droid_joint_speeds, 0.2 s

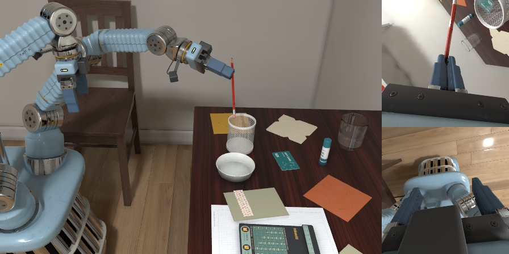R joints -11 0 34 81 -18 109 39, 320 -120 182, 7 1 -100, 1 -100 -1, 94. L joints -33 37 -5 52 -19 26 50, 734 -44 233, 88 -40 -26, 12 72 -69, 6. Torso joints 230. Camera 655 -1083 717, -2 84 -54, 100 3 1

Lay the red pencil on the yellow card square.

[0.07, 0.15, -0.09, 0.11, -0.41, -0.76, -0.22, 0.00, 0.03, 0.02, -0.16, -0.05, 0.53, 0.25, 1.11, 0.99, 0.000]
